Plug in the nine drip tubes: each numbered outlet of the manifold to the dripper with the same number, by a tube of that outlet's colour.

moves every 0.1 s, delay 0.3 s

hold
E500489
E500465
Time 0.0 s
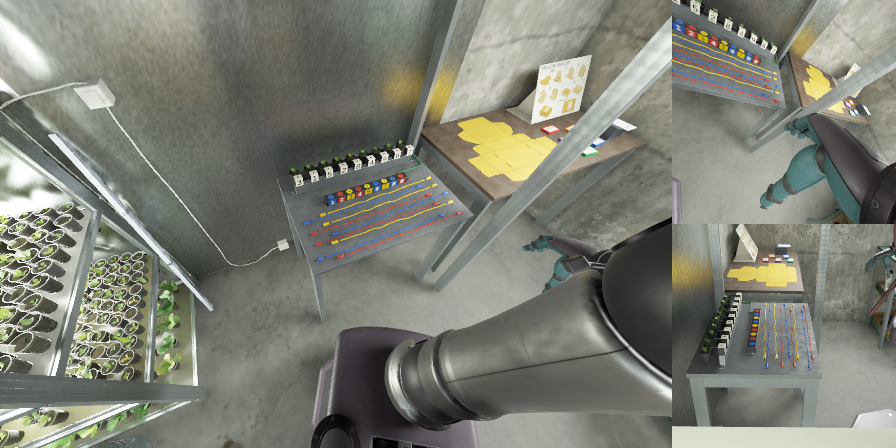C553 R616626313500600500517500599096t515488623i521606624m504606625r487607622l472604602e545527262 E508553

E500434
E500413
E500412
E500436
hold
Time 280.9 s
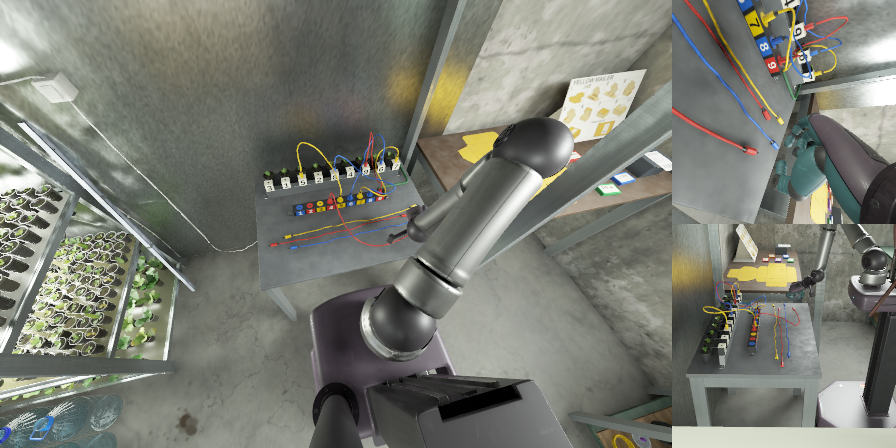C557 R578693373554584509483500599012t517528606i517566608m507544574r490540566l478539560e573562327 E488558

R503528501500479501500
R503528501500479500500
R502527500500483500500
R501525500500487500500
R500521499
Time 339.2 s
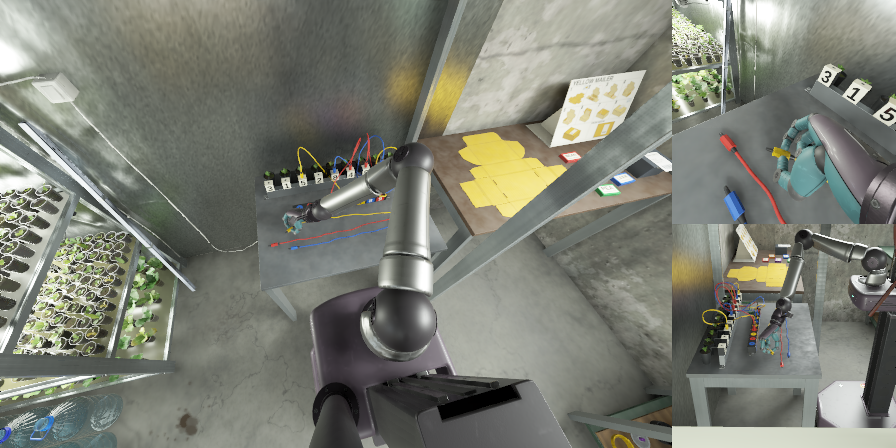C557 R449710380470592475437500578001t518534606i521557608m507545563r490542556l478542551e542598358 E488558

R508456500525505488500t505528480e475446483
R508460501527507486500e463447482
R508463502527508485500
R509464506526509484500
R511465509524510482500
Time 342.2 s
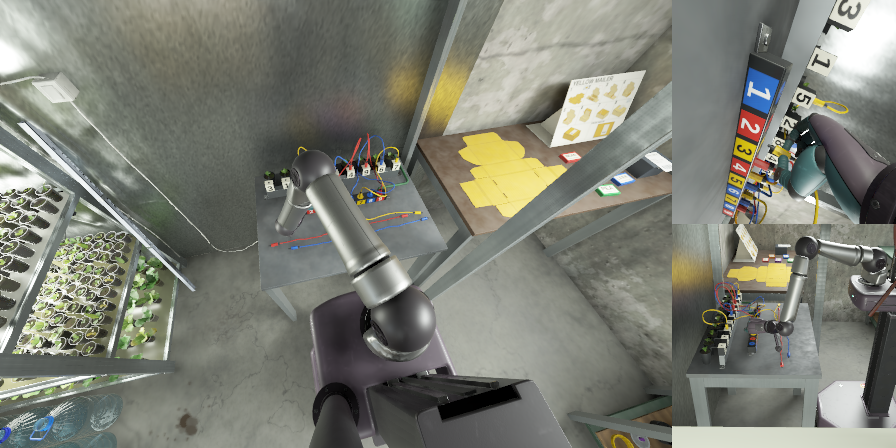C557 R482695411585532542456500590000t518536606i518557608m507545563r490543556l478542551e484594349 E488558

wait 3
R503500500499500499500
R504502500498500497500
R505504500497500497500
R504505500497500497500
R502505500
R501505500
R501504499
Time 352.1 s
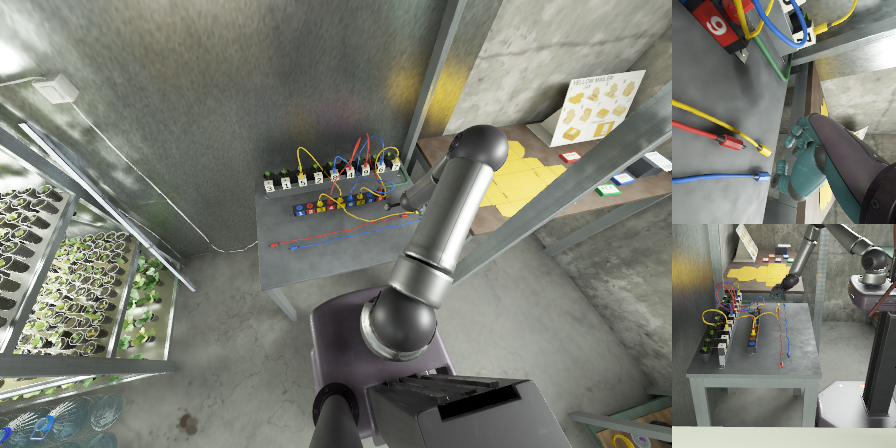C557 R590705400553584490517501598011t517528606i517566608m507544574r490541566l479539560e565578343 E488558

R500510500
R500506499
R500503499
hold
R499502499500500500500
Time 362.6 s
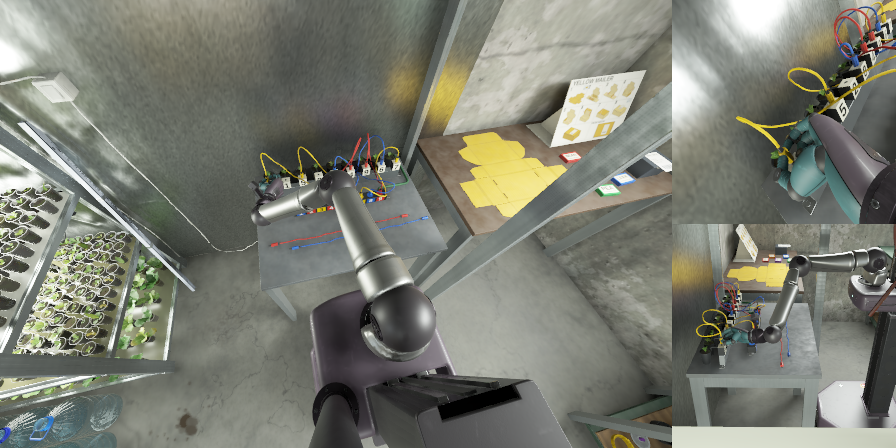C557 R423685431444531577580499559001t518535605i518557608m506546562r490544555l478543550e497618357 E488558

R501507498t501521488i505479484
Rt502523486i506477482
Rt502525484i506475480
Rt502526482i506474478
Rt502526483
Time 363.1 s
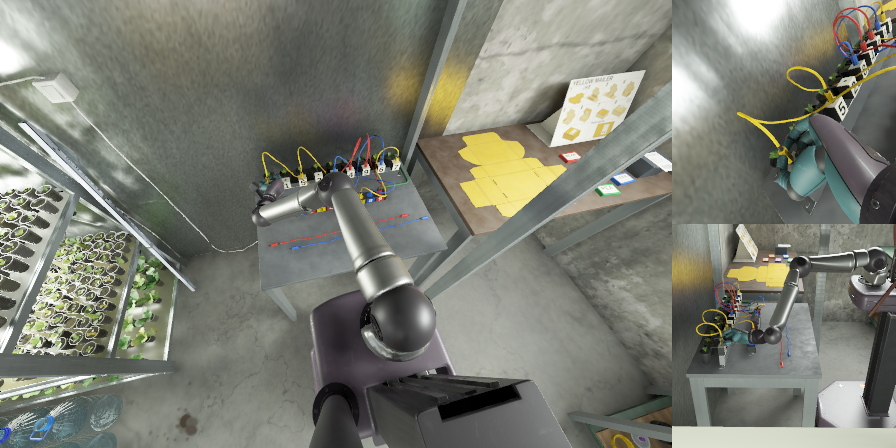C557 R423686431444531577581499559001t519535605i519557608m506545563r490543556l478542551e497619357 E488558

R500504497
hold
hold
R499502497503500493500
R498501496506500488500
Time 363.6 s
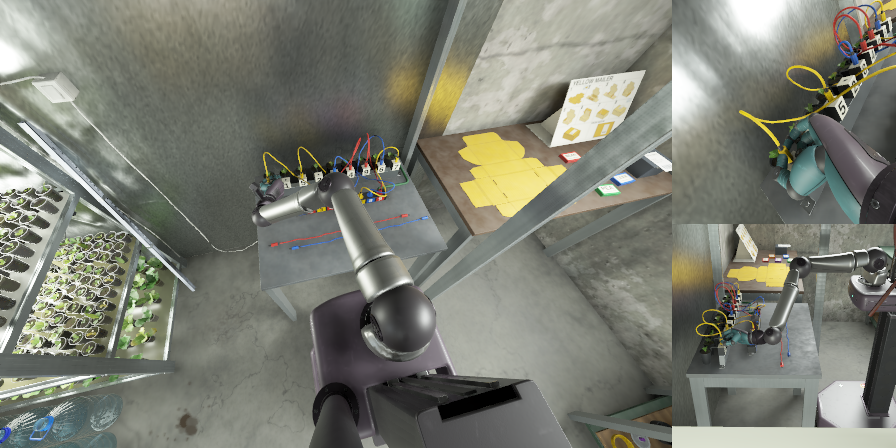C557 R423686431444531577581499559000t520537605i519558608m506545563r490543556l478542551e497620357 E488558

R498501496506500488500
R499501496504500492500
R500503497
R501505497
R500508497
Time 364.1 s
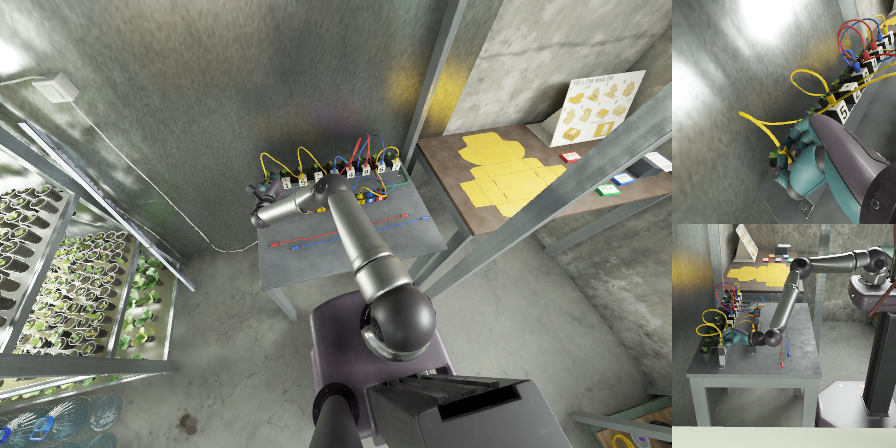C557 R423686431446532578580490559000t520537605i519558608m506545563r490543556l478542551e494620356 E488558

R500511496
R499514496
R499516495
R499518495t501525482i506473479
R498520494
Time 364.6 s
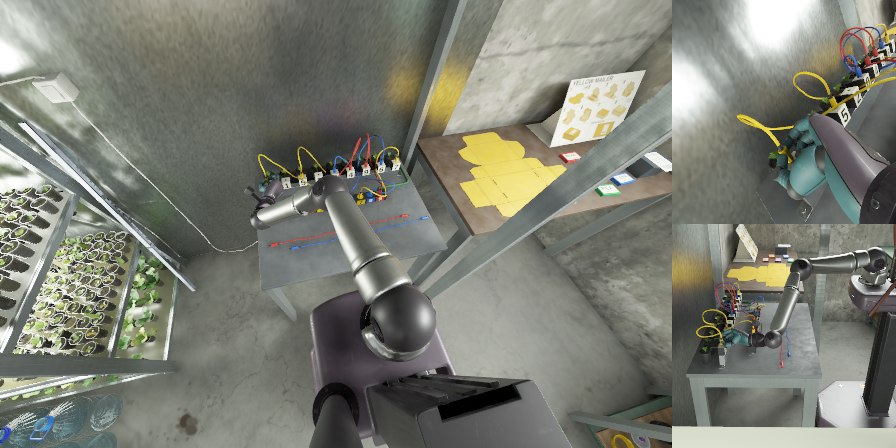C557 R422686431448532579580485559000t520537605i519558608m506545563r490543556l478542551e492621355 E488558

hold
hold
R499516495
hold
hold
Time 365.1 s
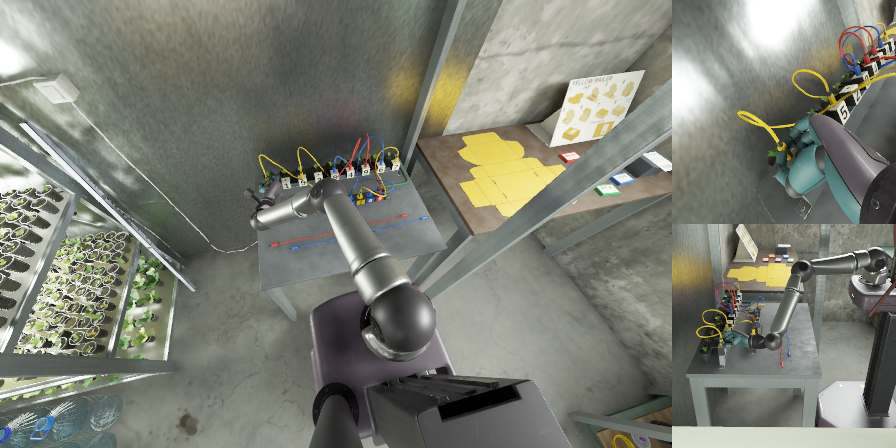C557 R421688431448532579580484558000t523540604i519560608m506545563r490543556l478542551e491623355 E488558

R501507498t498512493i503483491
R502498501t499500500i500499500
R503493502t500498500i500501500e507494504
R503490503t500496500i500503500e509495504
R504486502e507494504
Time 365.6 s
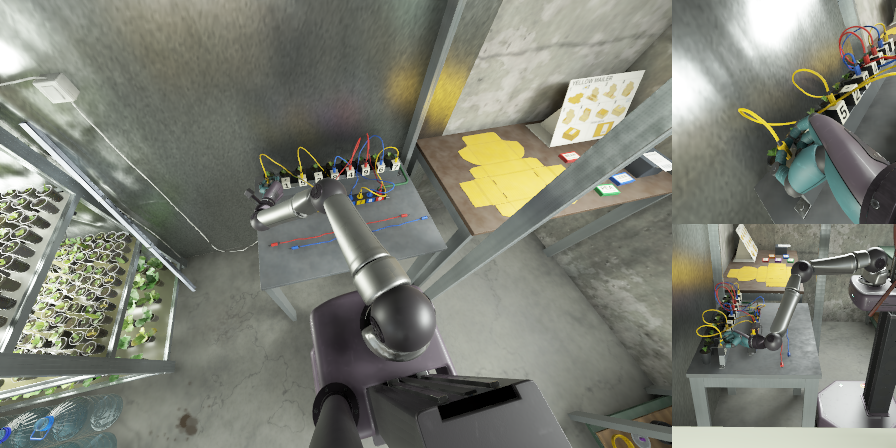C557 R422688431448533579580484558000t524540604i518561608m506545563r490543556l478542551e491623355 E488558

R504484501
R504484501t500499501
R504486501t500499500
Rt498498501m500499504r500499502l500499501
Rt496497501m500500506r500498506l501498505
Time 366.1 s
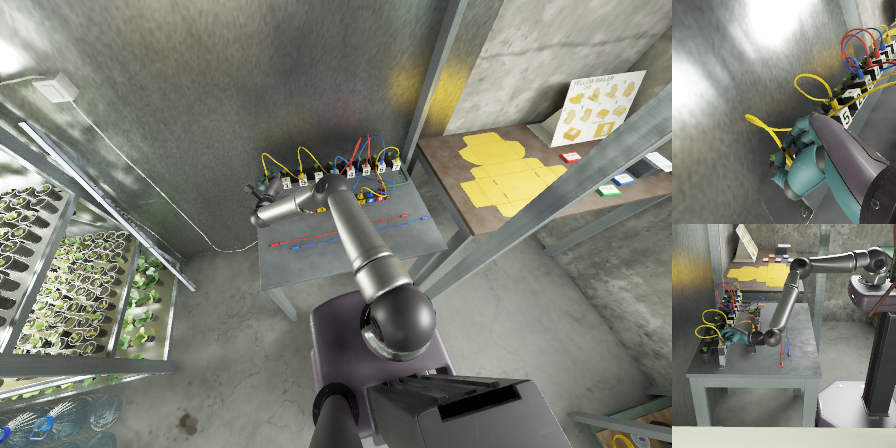C557 R423684431448533579579485559004t524536604i518564608m506545563r490543556l478542551e495620356 E488558

Rt495496502m500500506r500499505l500499504
Rt496497501i500499499m500500506r500499503l501499503
R501499499t497498501m500499505r500500502l500500502
Rm500499504r500500502
Rr500500502l500500502
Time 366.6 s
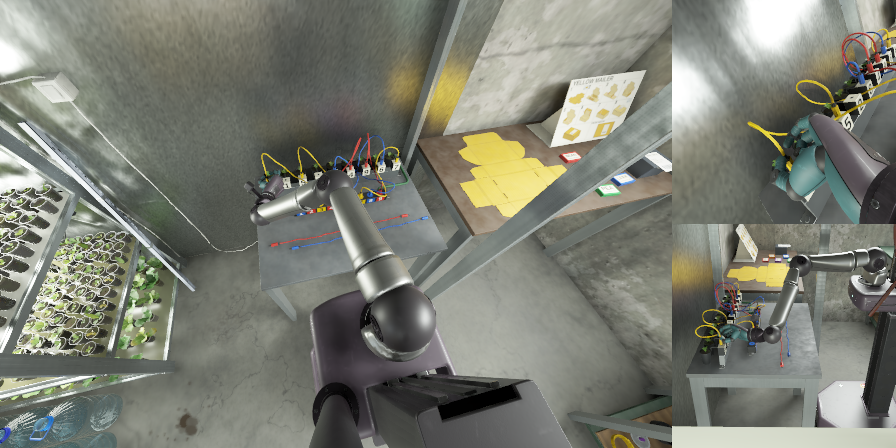C557 R424682432448533579580485559007t520532606i518564608m506544569r490541561l478540555e496617356 E488558

Rr500500502
Rr500500502l501500502
Rr500500502
R501499499t500505500i500495500r500499502l501500502
R501500498
Ri500495500
Ri501495500
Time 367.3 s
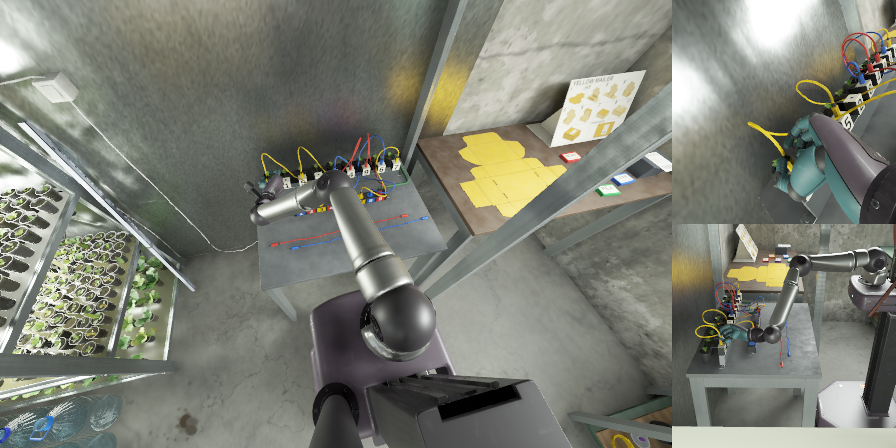C557 R424682432448533579579485559007t518531606i518563608m506543574r490541564l479540558e496617356 E488558

R501499498i501495500
Rt500497500i501495500
R501499499i500495500
Ri500495499
R501500499i501495499
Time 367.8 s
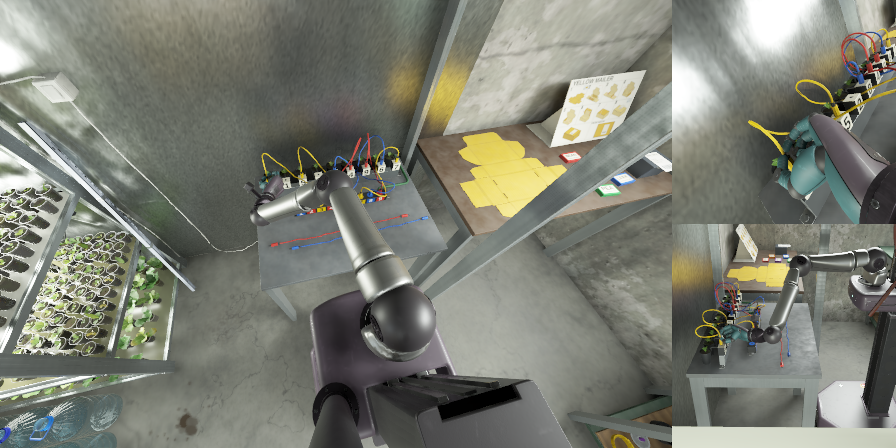C557 R424682431448533579579485559000t518535606i519555608m506543574r490540566l479539559e496617356 E488558

R501502499i500498499
R501504498t500504499i501497498
R500506498t500508497i501494496m500500497r500500497l500500497
R500507498t500511495i502491494
R501508498m500500497r500500497
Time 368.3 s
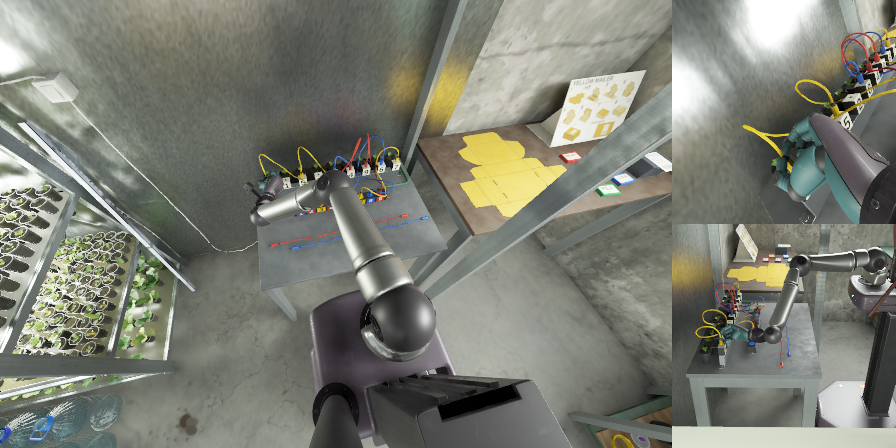C557 R424682431448533579580485559000t518532606i519551608m506543574r490540566l479539559e496617356 E488558

R501510497m500500497r500500497l501500498
R501511497m500500497l501501498
R501513497i502490494m500500497r500500497l501501498
R501515497t499509496m500500497r500500497l500500498
R501517496
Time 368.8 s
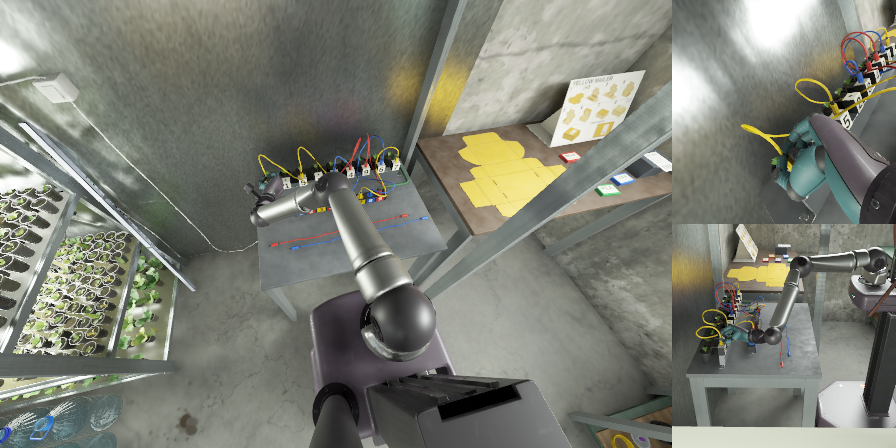C557 R423683431448532579580485559000t520535606i519551608m506543570r490540562l479540556e495618356 E488558

R501518496m500500497r500501497l500500498
R501518496
R501518496
Rm500501498r499501499l500501499
hold
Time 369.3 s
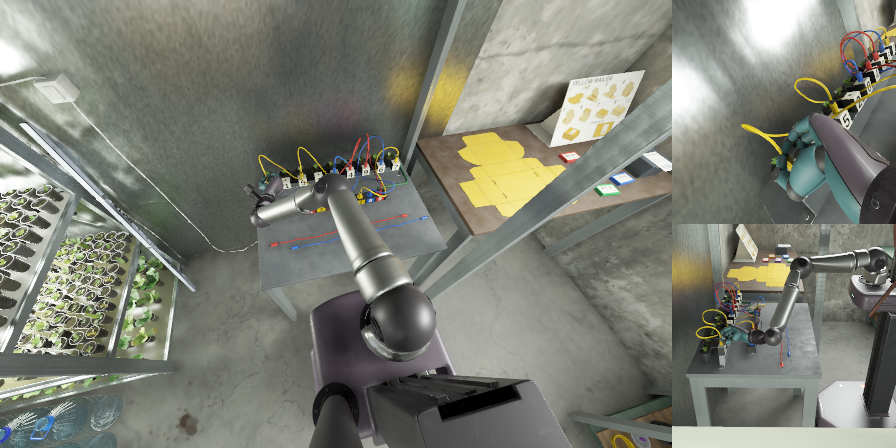C557 R423683432448532579580485558000t520535605i520552608m506544566r491540558l479540553e494619357 E488558

hold
Rr500502499l500501499
hold
R500510497t498507497i501492495m500500501r500501500
R501502500t498502499i500501498m500499505r500498503l501498503
R501498501t497495501i498510500m500501507r500497506l501497507
R502496502t497492503i498513501m500501508r500498509l500498505
R505492497t497491503i498513501m500500506
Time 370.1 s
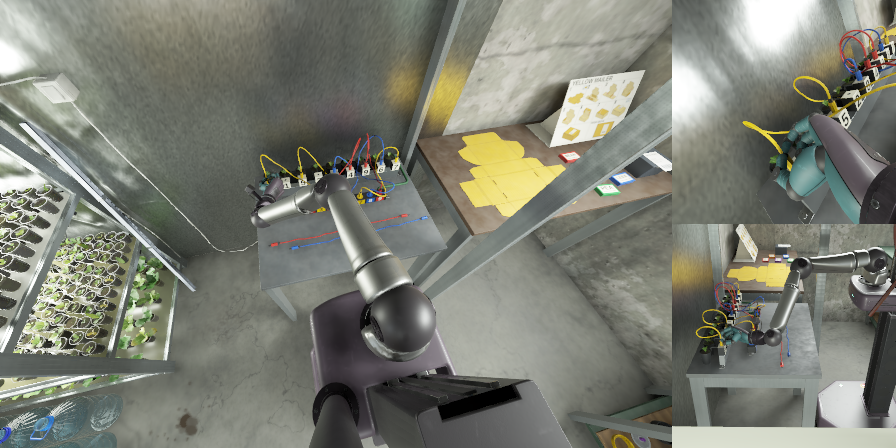C557 R423684432448532579580485558000t521536605i521552607m506544563r490543556l478542551e494620356 E488558

R510484489t497493502i498506501m500499504l500500502
R515470478500499500500t499498499i499501500
R517457471498497499500t500501499r500500501
R517445468496493497500m500500501l500500502
R514439465492488495500
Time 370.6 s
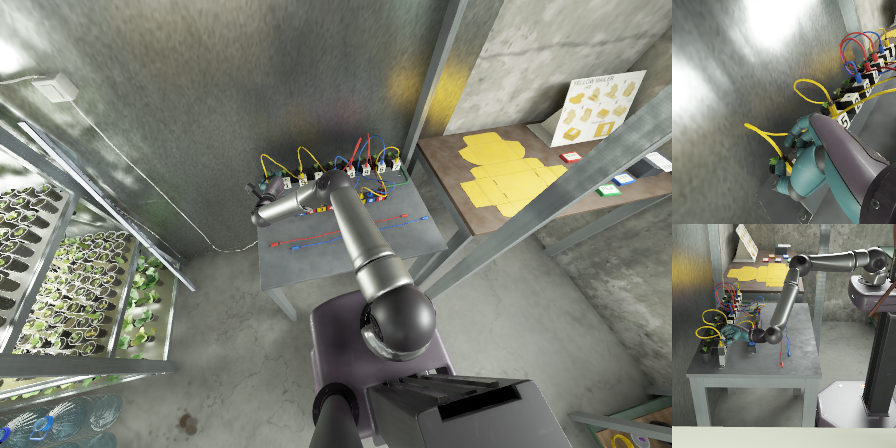C557 R425682429448533579579485559013t517527608i517567608m506544573r490540565l478539557e496617356 E488558

R512438461489483493500
R510441455487479491500l501500500e551425490
R509450448487476488500e549430484
R508461440488474487500e544437479
R508476434488474486500e537445477
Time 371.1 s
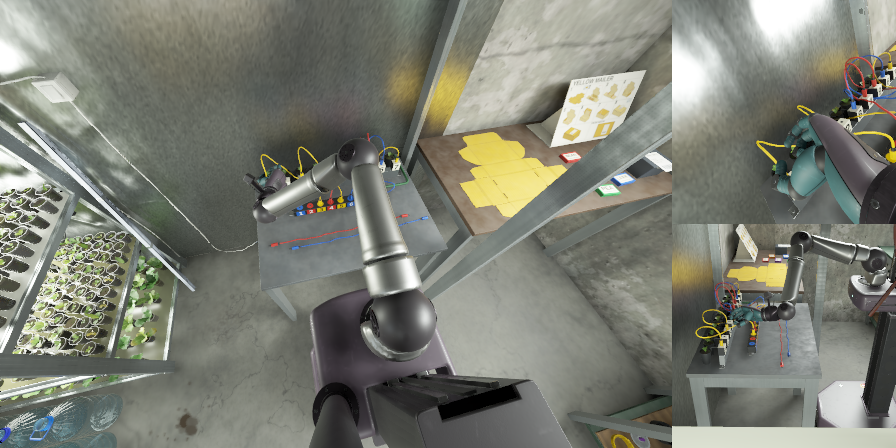C557 R429663418442541570572487568011t517528607i517566608m506544574r490540566l478539560e509594358 E488558

R508490431489474485500e529455477
R508506432490474484500e520466481
R507520435491474483500e513479487
R506534442492474483500e504491494
R504546450493474482500e497503502
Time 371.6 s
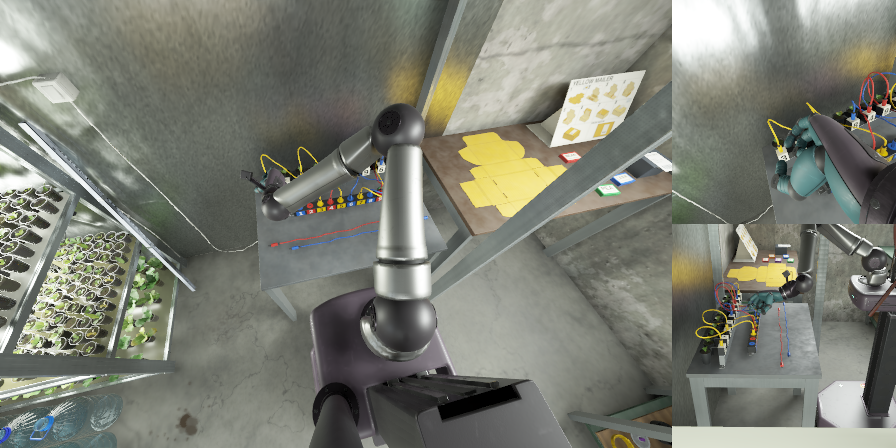C557 R431650394432562540544491589011t517528607i517566608m506544574r490540566l479539559e526570350 E488558

R503555459495474482500
R502562467496474482500
R502566473498474482500
R502568479499476483500
R501566483500480486500e477537516
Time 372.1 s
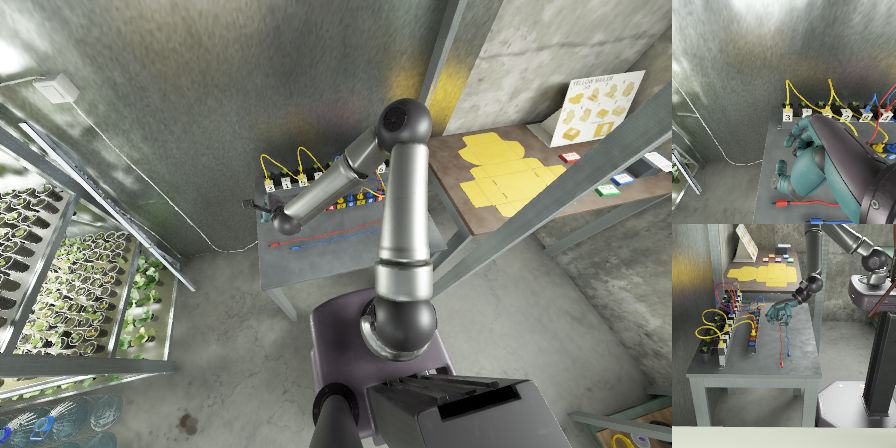C557 R433664370441580509508495600011t517528607i517566608m506544574r490540566l479539559e527566348 E488558

R501562487500485490500e481542517
R501552491500491494500e486541515
R501539494500495497500e490533511
R501526497e495524508
R501516498e497516505
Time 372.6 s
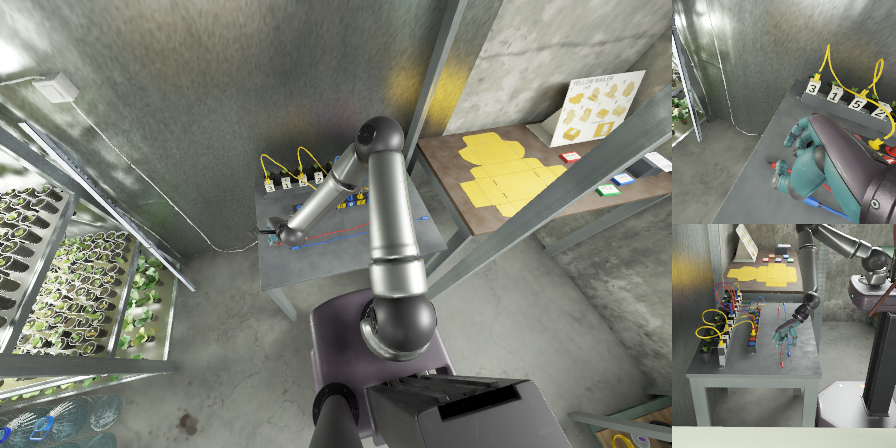C557 R434691361459591491477499597011t517528607i517566608m506544574r490540566l479539559e519578354 E488558

R501509499e499511503
R501506499e499507502
Re500504501
hold
hold
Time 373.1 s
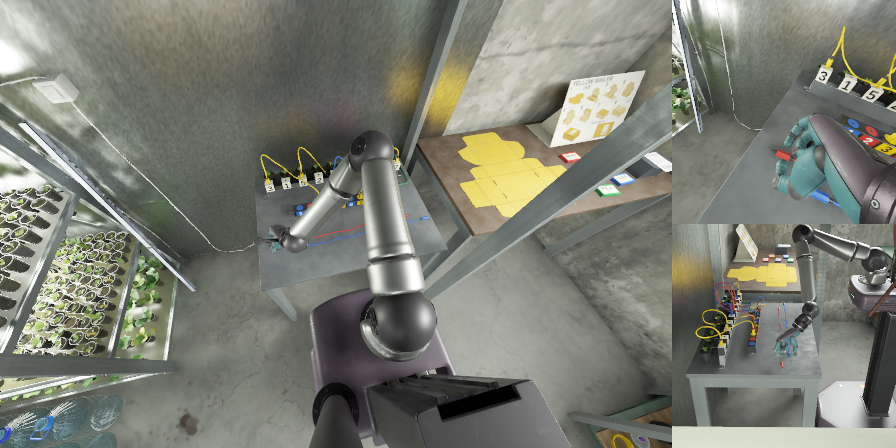C557 R434703359462592489472500596011t517528607i517566608m506544574r490540566l479539559e517589358 E488558

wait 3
R501506506
R501513512501499500500
R502520515
R502522512
R501520507
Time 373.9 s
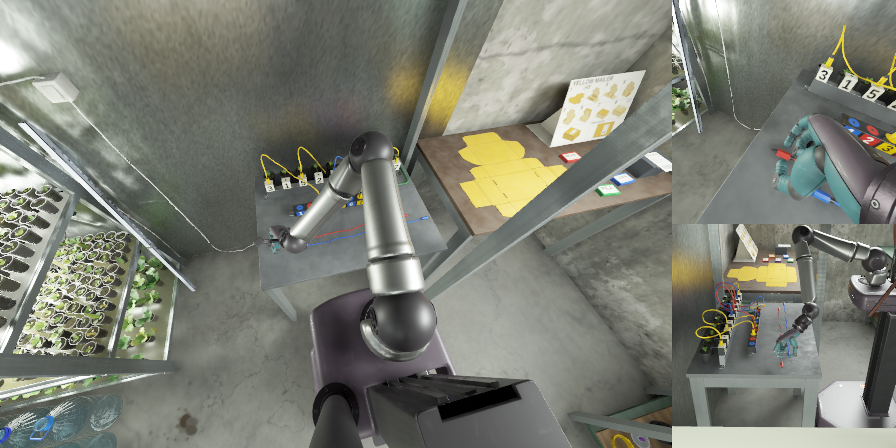C557 R434704360462592489472500596011t517528607i517566608m506544574r490540566l479539559e517590358 E488558

R501517503500500500500
R501514500
R501510500
R501506499
hold
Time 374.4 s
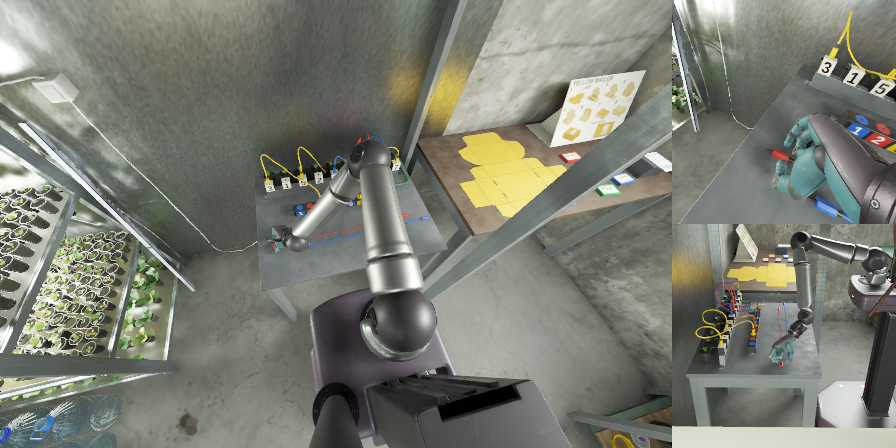C557 R434712364463592489471500596011t517528607i517566608m506544574r490540566l479539559e517597360 E488558

hold
Rt500504500i501495500
hold
hold
Rt499503500i500495500
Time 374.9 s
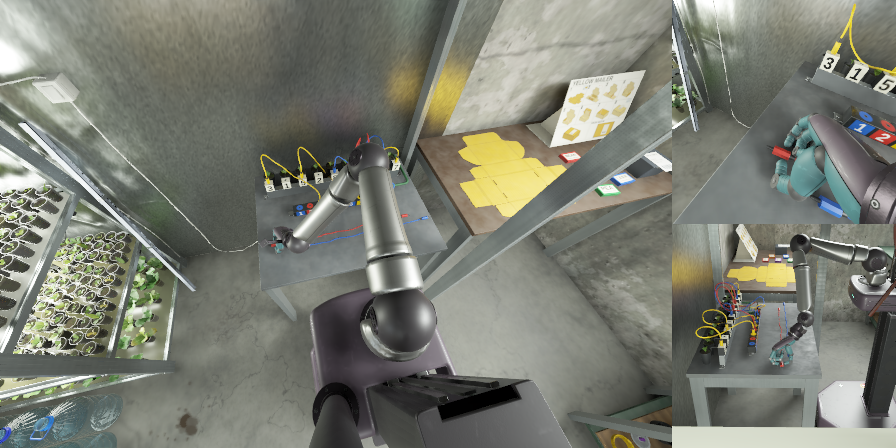C557 R434714364463592489471500596011t518528606i518566608m506544574r490540566l479539559e516599360 E488558

Rt499502501
Rt499502501i500496501
Rt500499500i500499500
R501502499t500503498i501497498m500500498r500500498l500500499
Rt500507496i501494496m500500497r500500497l500500497
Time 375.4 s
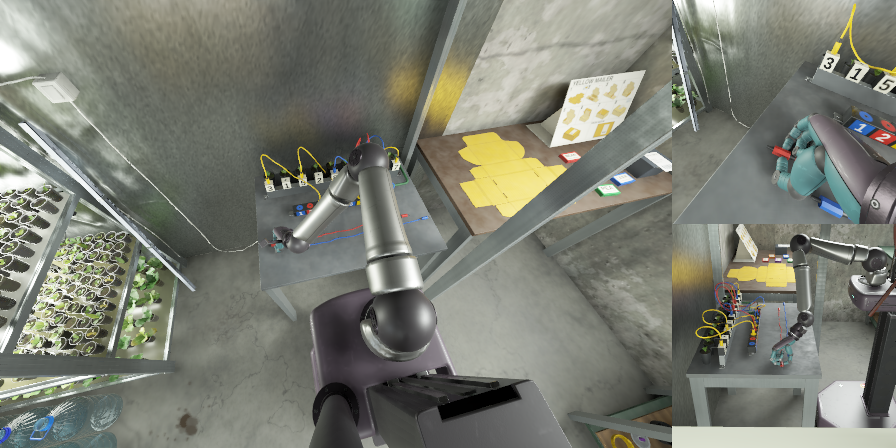C557 R434714364463592489471500596003t518533606i518559608m507544574r490540566l479539559e516599360 E488558

Rt500508496i501493496m500500497
Rt500508497i501492497m500500497r500500497l501500497
Rm500500497r500500497
Rm500500497l501501498
Rm500500497r500500497l500500498
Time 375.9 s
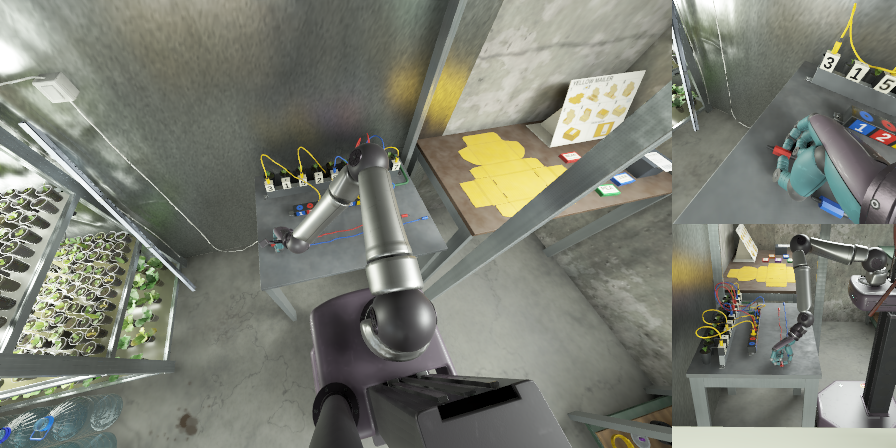C557 R434715364463592489471500596001t518534605i519558606m507544572r490540564l479539557e516599360 E488558

hold
Rm500500497r500501497l500500498
hold
R501499499m500500497r500501498l500501498
R501496499
R501492499m500501498r499501499l500501499
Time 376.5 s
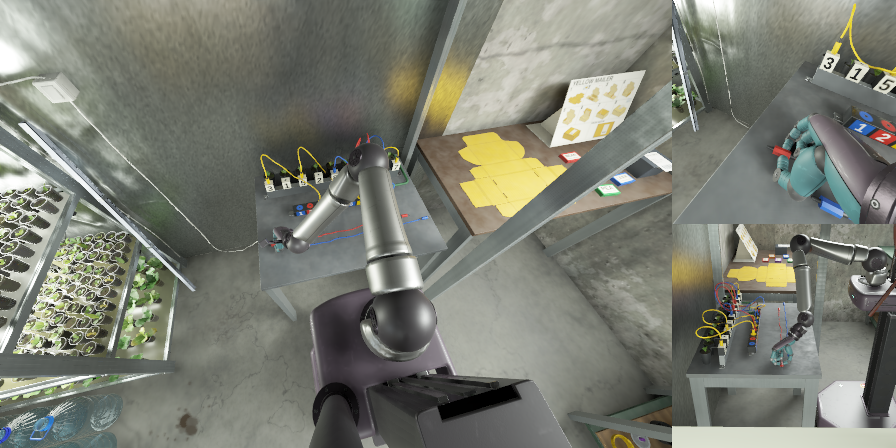C557 R434714364463592489471500596001t518535605i519557607m507544567r490540559l479539553e516599360 E488558

R501489499t500505498i501493497r499501499l500501499
R501489499t500503499i501495498m500501499
Rt500502499i501496498r500501499
hold
Rm500500501r500501500
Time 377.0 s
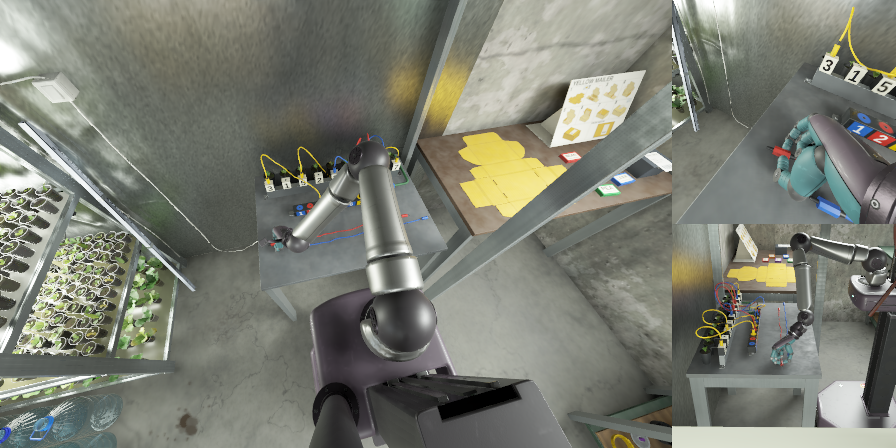C557 R434712364463592489471500596001t518535605i518558608m507545563r490542557l478541551e516598360 E488558

R500498499
hold
hold
hold
hold
R504488500501500499500t501506497i501493496m500499501r500500501l500500501e503490498
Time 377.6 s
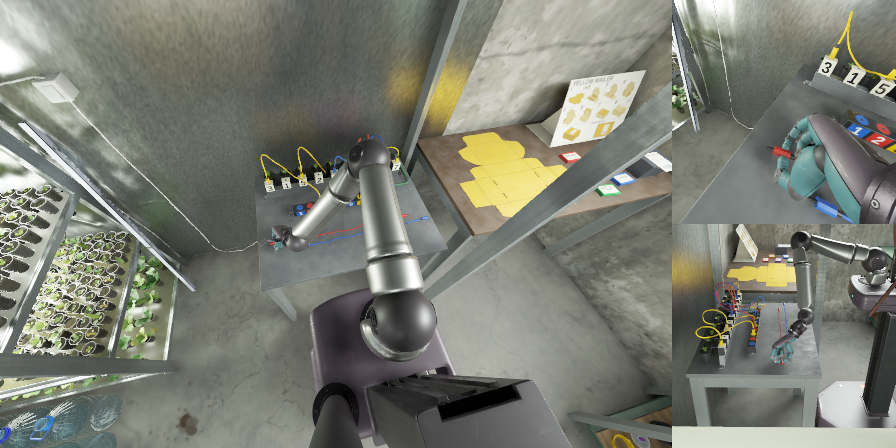C557 R434711364463592489471500596002t518534606i519558608m507545564r490543556l478541551e516596359 E488558

R507476501503500498500t501510495i502489494
R510463503508500493500t502512494i503487493
R512457504514501487500t502513493i503486492m500501499r500500499
R512458507519502482500i503487493l500500499
R513462510521503478500t502517491i504485490e457451469
R514469514522504476500t502519489i504482488m500500499r500501499
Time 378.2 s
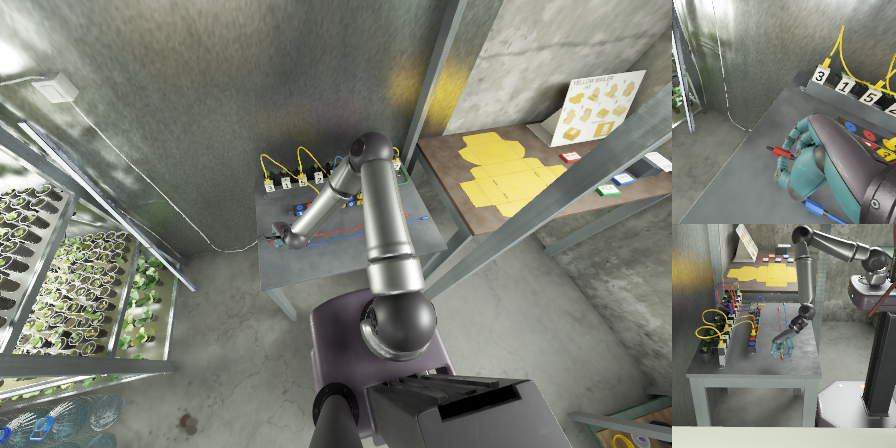C557 R435705365465593492472498596001t518534606i519557607m507544564r490543557l478541552e517590358 E488558

R515474518521505475500t503522487i505480486
R516479522519506474500t503524484i505478483
R517483526517507472500t503526482i506476481
R518487528514508471500t503527480i506475479
R518491530512509470500
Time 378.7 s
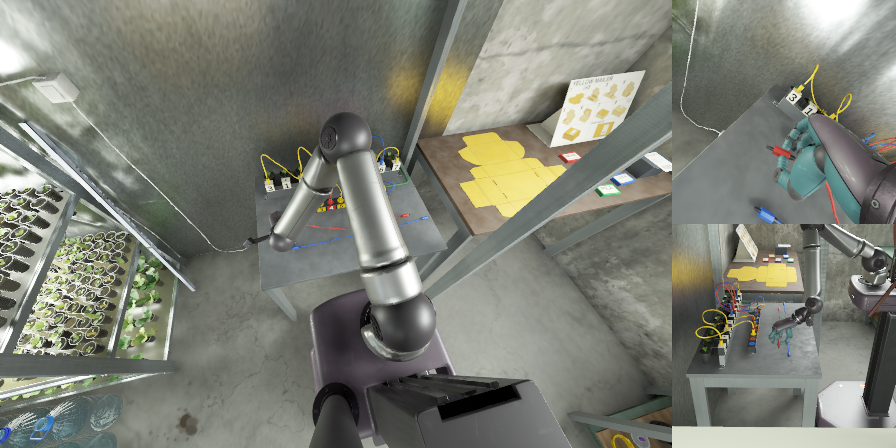C557 R442691371497598521472479594001t518535606i519556608m507545563r490543556l478541551e501571347 E488558

R518494532511509470500t503525482i506475480e472515493
R518496532510509469500
R519498533507508469500t504526481i507474479
R519499532504508468500t503524483i506476481
R519501532501507468500t504526481i507474479
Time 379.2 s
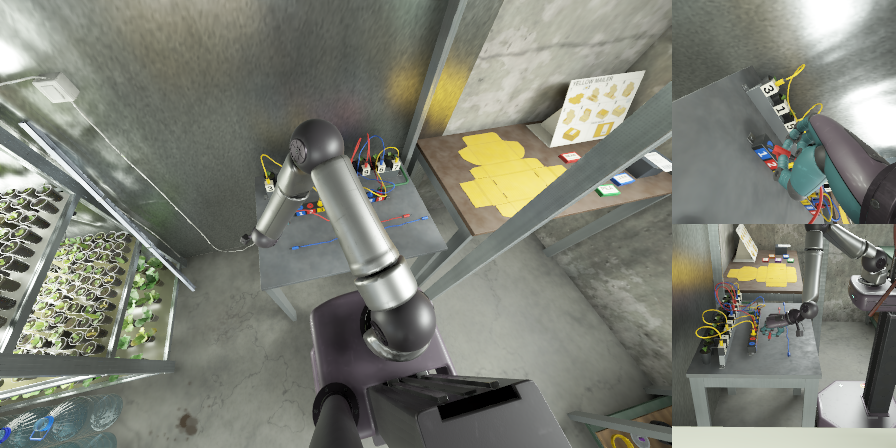C557 R450686382533588535472474593000t518536605i519557608m507545563r490543556l478541551e487570341 E488558

R519502532499506468500
R520503532498505468500
R523504532497504468500
R526509531496502472500
R528514528495501477500
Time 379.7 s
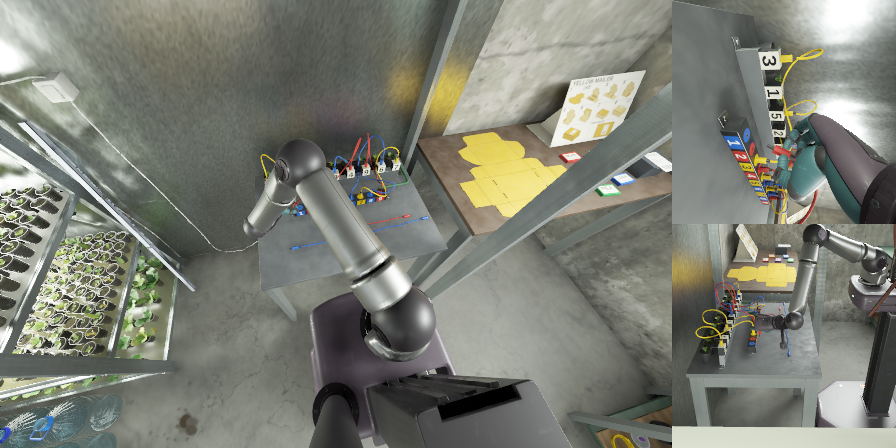C557 R460685397574560532472484595000t518536605i518557608m507545563r490543556l478541551e479581341 E488558

R524519521497500485500t503524483i506476481
R517521512498500492500t502520487i505479485m500500499r500500499l500501499
R508518505t502516490i504482488m500501498r499501498
R504514501t501512493i503486491
R502509500t501512494i503486492
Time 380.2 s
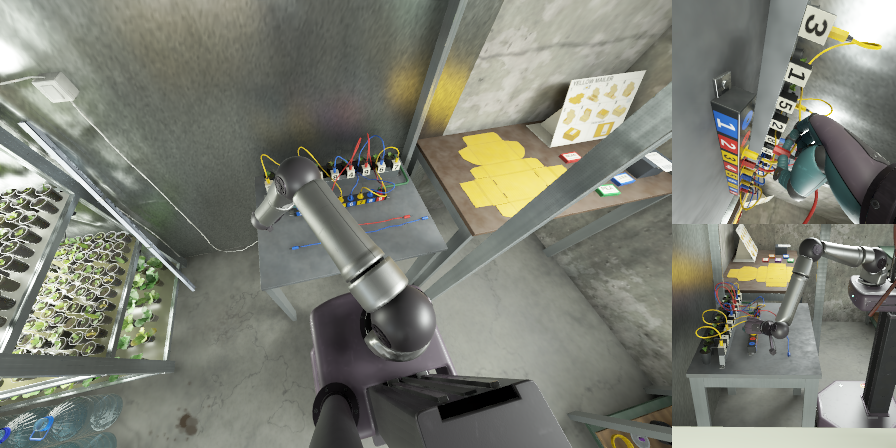C557 R471689407590534527472499596000t519536606i519557608m507545563r490543556l478541551e476594343 E488558

R502506499m500499501r500500501l501500501
hold
hold
hold
hold
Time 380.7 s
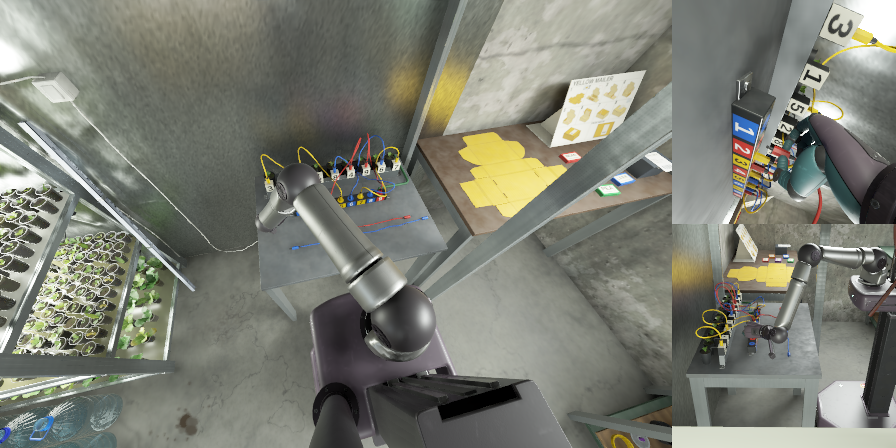C557 R472695408591532527472500596001t518535606i519556608m507545561r489544555l478542550e475600344 E488558

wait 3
R500501499
R499503499499500501500
R499505499
R500505499498500502500
R501505499
